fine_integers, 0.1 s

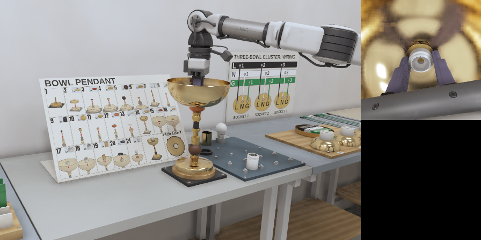R 603 525 235, 0 0 -100, -68 73 0, 36. Base. Camera -248 1183 425, 80 -56 -23, -57 -82 4
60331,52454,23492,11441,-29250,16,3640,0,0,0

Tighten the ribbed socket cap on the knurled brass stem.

60308,52465,23608,9894,-29808,16,5139,-2,10,1
